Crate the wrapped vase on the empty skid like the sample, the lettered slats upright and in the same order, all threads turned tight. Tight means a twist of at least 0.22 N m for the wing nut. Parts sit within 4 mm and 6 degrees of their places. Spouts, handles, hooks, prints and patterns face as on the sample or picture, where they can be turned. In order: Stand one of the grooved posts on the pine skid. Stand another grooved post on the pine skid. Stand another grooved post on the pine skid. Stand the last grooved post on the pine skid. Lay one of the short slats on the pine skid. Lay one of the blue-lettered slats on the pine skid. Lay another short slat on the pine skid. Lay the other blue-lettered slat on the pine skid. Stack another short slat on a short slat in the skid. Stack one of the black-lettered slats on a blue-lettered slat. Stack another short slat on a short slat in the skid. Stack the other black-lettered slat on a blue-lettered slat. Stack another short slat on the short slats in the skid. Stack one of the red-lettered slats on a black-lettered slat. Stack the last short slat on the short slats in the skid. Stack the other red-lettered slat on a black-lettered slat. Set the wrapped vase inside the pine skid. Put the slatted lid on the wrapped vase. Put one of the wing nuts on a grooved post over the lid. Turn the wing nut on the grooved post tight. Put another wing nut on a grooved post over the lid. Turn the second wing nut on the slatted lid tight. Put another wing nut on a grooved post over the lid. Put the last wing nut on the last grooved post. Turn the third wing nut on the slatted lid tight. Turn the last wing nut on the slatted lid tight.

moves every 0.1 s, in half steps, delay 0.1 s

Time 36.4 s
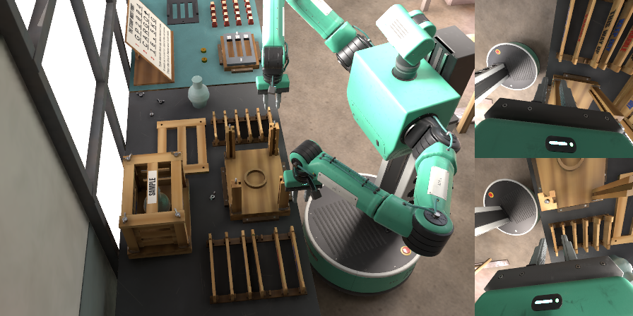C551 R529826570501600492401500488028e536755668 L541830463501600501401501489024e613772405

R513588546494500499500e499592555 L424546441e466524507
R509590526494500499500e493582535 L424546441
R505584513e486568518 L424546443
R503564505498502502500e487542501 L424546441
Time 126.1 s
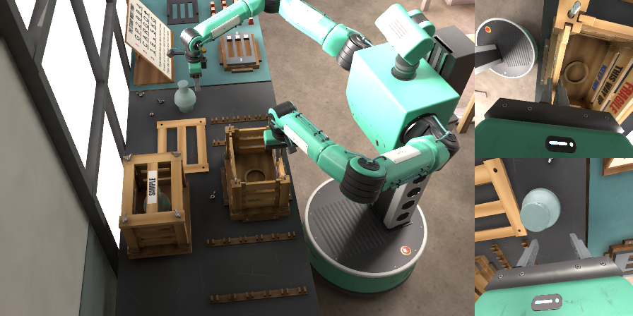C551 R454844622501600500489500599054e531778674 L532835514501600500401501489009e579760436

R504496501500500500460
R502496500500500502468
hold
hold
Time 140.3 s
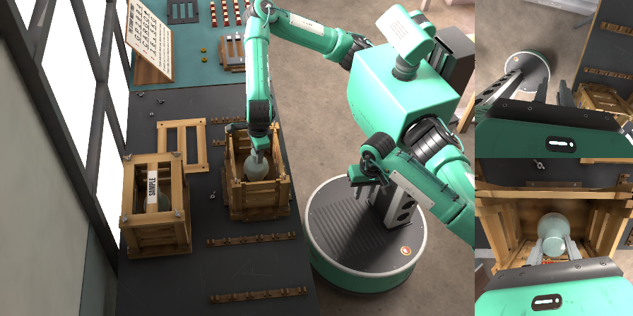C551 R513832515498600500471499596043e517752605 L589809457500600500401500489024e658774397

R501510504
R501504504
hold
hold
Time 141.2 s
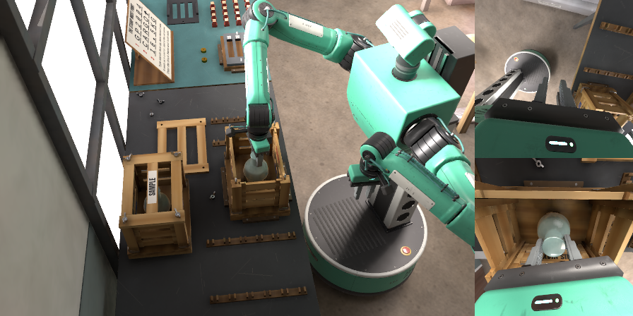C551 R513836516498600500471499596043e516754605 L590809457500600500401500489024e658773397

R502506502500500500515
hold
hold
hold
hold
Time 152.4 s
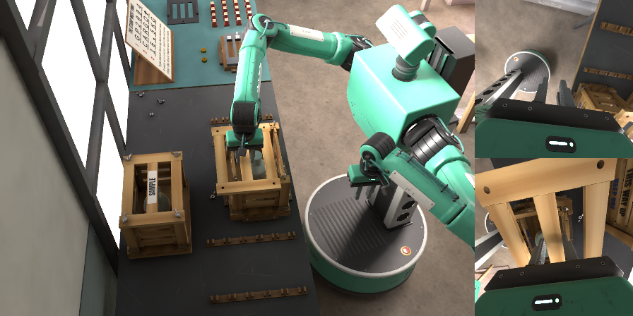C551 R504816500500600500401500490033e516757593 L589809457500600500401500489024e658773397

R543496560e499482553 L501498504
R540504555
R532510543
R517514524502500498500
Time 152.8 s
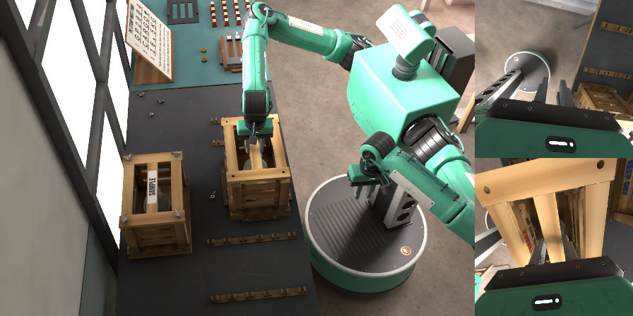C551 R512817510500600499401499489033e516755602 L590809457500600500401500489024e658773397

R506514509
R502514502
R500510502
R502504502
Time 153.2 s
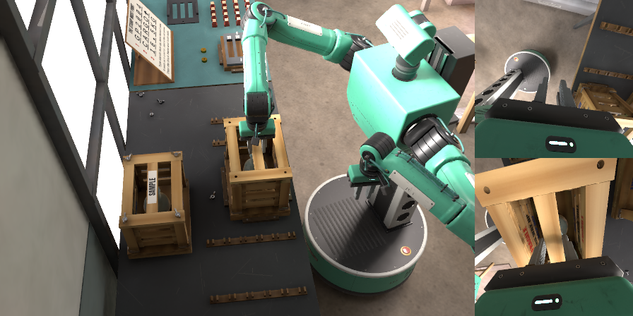C551 R513821512500600500401500489033e515756605 L589809457500600500401500489024e658774397

hold
hold
hold
R501504504
R501510504
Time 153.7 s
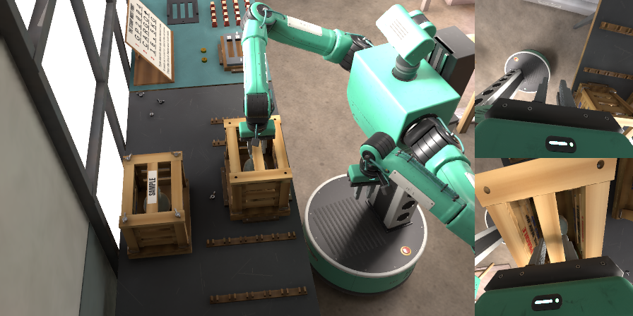C551 R513821512500600500401500489033e515757605 L589809457500600500401500489024e658773397

R502514502
R502514502
R502512502
R502510502
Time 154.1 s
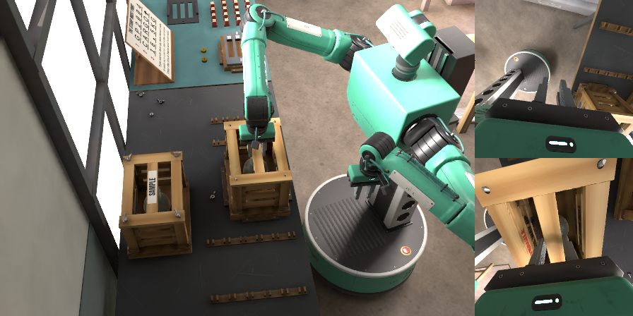C551 R513825512500600500401500489033e515758604 L589809457500600500401500489024e658773397

R502506502
R502502502500500502519
hold
R501498504500500500500
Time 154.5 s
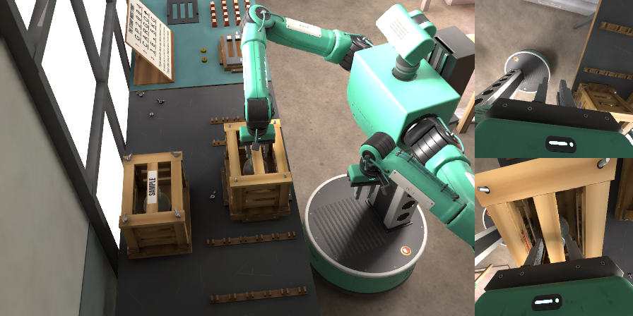C551 R513826512499600500401499489052e514759604 L589809457500600500401500489024e658773397

hold
R500498502
hold
hold
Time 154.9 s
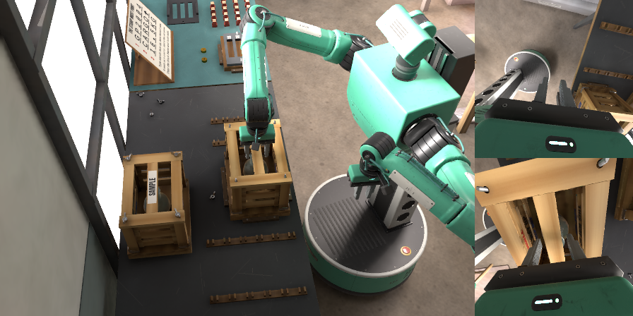C551 R513826512500600500401500490052e514759604 L589809457500600500401500489024e658773397

hold
R502478502
R496458501
R469450494500498500500
R440458485
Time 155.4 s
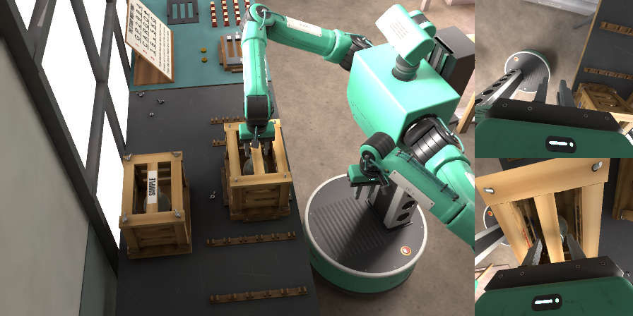C551 R512820511500600500401500489052e515757604 L589809457500600500401500489024e658773397

R418476481500496500500e500508469
R406494479500496500487e498518461
R404508478500496500500e494532452
R409522477498496502500e494536452
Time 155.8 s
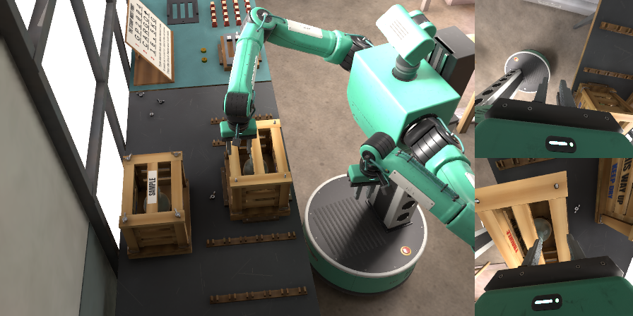C551 R493816506500600501401501487042e515760596 L589809457500600500401500489024e658773397

R419544479498496502500
R432564484500494502500
R453582490
R470594496500496502500
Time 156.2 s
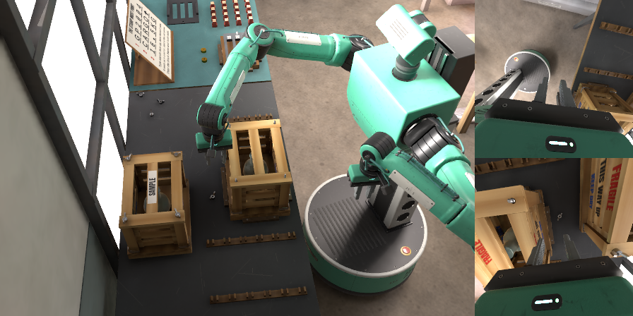C551 R476827502501600500401501483039e513771587 L589809457500600500401500489024e658773397

R488598500
R498598502500498502500
R502590502
R502580502
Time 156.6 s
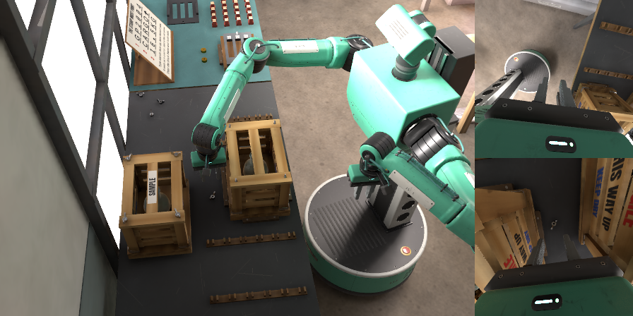C551 R473849501500600501402500481039e511782585 L589809457500600500401500489024e658773397

R502556502
R502536502
R502516502
hold
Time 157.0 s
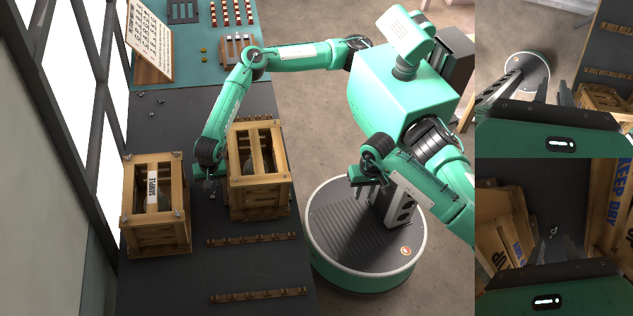C551 R473861501500600501402500481039e510787585 L589809457500600500401500489024e658773397

hold
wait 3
R504512503
R504528501500498500500
R502538500
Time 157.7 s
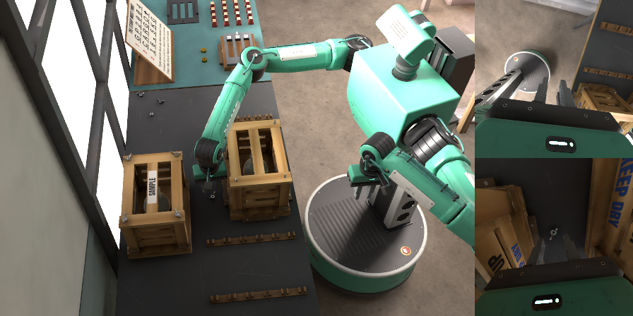C551 R473863501500600500402500481039e510789584 L589809457500600500401500489024e658773397

R500538500
R502532502
R502522502
R502510502
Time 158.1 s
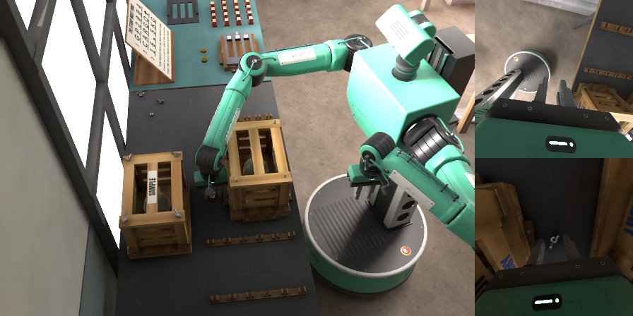C551 R473871501500600501402500480039e510793583 L589809457500600500401500489024e658773397

hold
hold
R502498502500500500461
hold
hold
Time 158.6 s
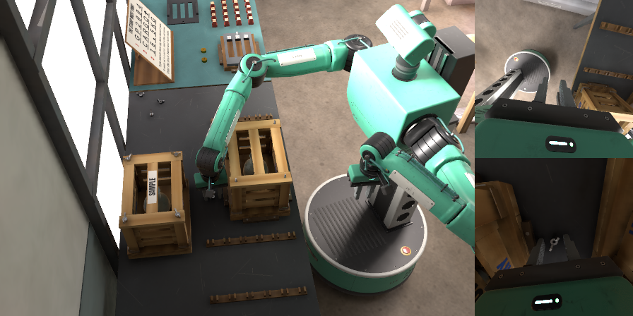C551 R473872501500600501402500480039e510793583 L589809457500600500401500489024e658773397

hold
hold
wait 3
R502474502e503482496
R502448502
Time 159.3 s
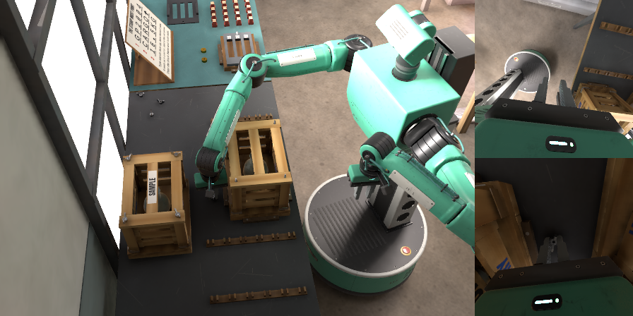C551 R473871501500600501402500480013e510791583 L589809457500600500401500489024e658773397

R500420502
R502400502
R502388502498492500500
R502388502498480500500
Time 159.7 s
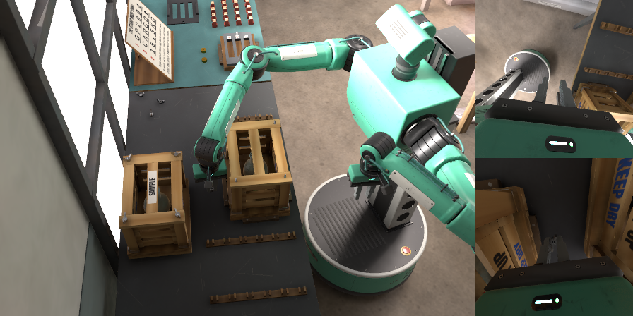C551 R473853501500600500402500480013e511781585 L589809457500600500401500489024e658773397

R504394503500458500500
R510402500500438500500
R523414497500430500500
R534426495500428500500
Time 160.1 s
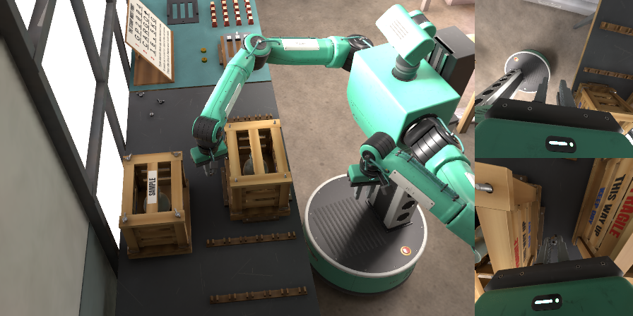C551 R475830500500600500416500446013e512772587 L589809457500600500401500489024e658773397

R544440493500428500500
R553454492500428500500e507478497
R559466492500428498500e507482497
R564476489500428498500
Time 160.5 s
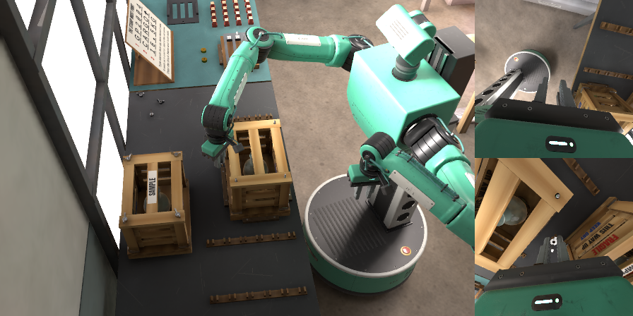C551 R483819499499600500451500413013e514767587 L589809457500600500401500489024e658774397

R566486487500428500500
R566490489500428500500
R568494489500428498500
R568494489500428498500
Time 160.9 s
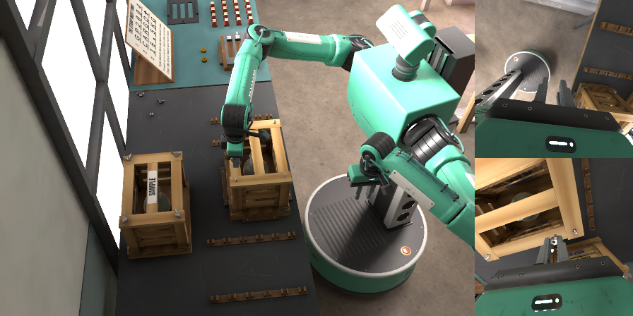C551 R499816495499600500511500401013e514766587 L589809457500600500401500489024e658774397

R570494488498428500500
R572494486498428500500e503500486
R576494487500428498500e506498481
R579494486500430498500
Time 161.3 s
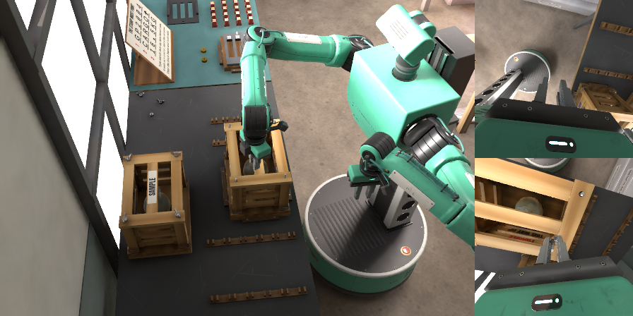C551 R515815492500600500562500421013e515766585 L589809457500600500401500489024e658773397

R579494486500434500500
R576494487500440500500
R563494491500456500500
R544496495500472500500
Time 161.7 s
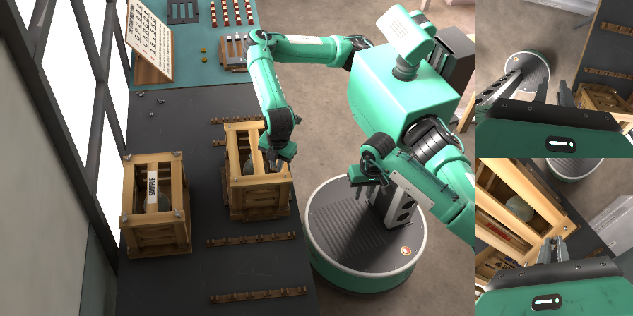C551 R531814488500600500591501459013e516766580 L589809457500600500401500489024e658773397

R523496499498486498500
hold
hold
hold
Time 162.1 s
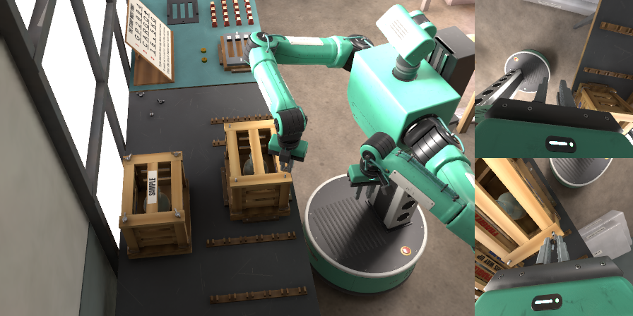C551 R536814488500600500595500468013e517767579 L589809457500600500401500489024e658773397

hold
hold
hold
R502512502500500502500
R502522502
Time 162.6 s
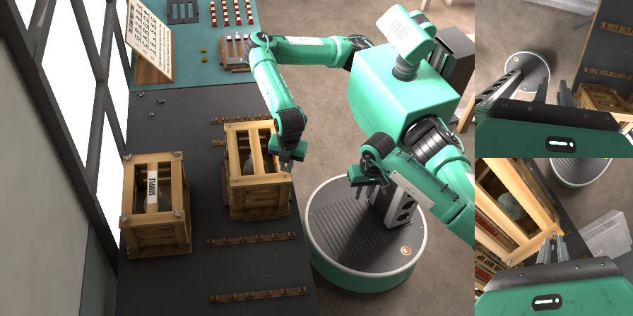C551 R536815488500600500595500467013e516767579 L589809457500600500401500489024e658773397

R501524504
R499518504
R502512502
R502508502
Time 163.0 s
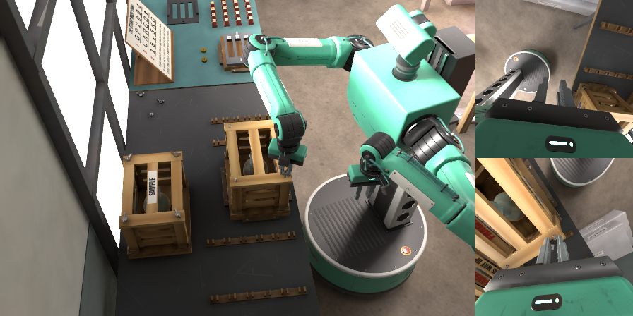C551 R535819488500600500595500467013e516769579 L589809457500600500401500489024e658773397

R502506502
R502506502500500500500
hold
hold
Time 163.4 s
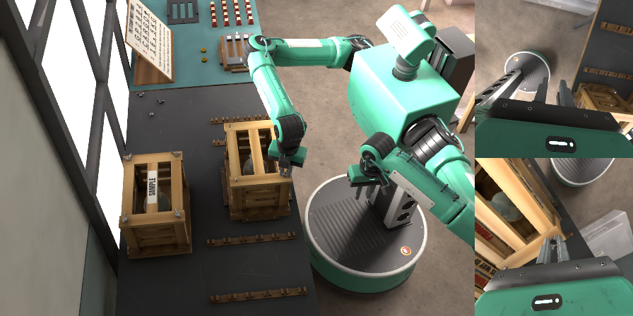C551 R535821487500600500595500467013e515770579 L589809457500600500401500489024e658773397

R503502505
R501508504
hold
R501502504500500500531
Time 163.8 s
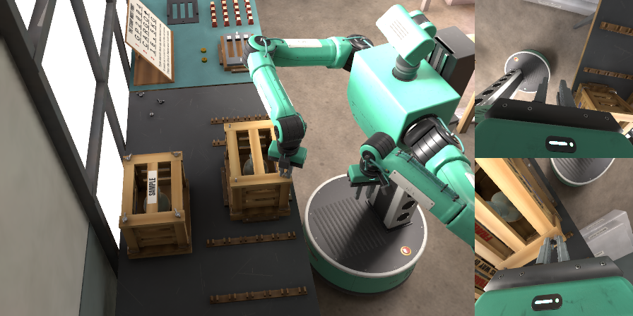C551 R535822487499600499595500468013e515770579 L589809457500600500401500489024e658773397

hold
R502498502
hold
R502498502500504500500
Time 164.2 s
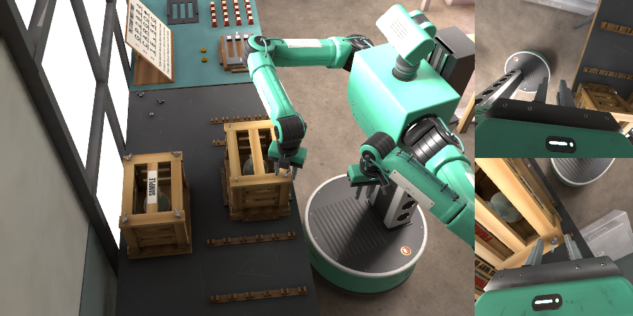C551 R535822488499600499595500468044e515770579 L589809457500600500401500489024e658773397

R502498502500522500500e504488499
R502498502500544500500
R502498502500572500500
R502498502500592500500
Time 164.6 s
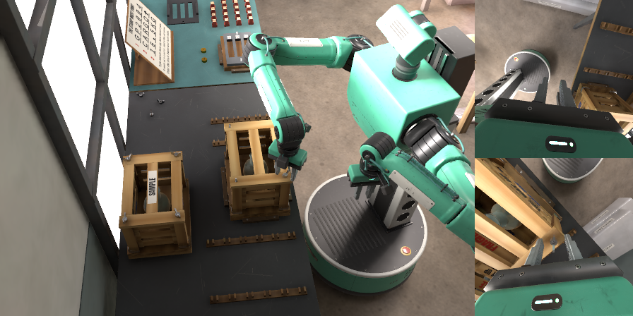C551 R536822488499600500584500446044e516768579 L589809457500600500401500489024e658773397

R500496502500600500500
R502496502498604500500
R501498504498604500500e510472502
R501498504500600500500
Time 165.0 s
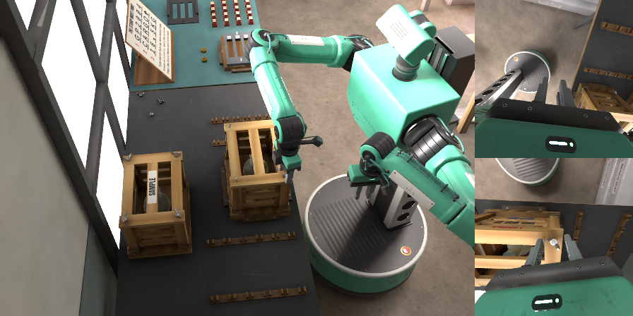C551 R535822488499600500523500403044e517764579 L589809457500600500401500489024e658773397

R502498502500582500500
R502498502498558500500
R501498504500530500500
R501498504500510500500
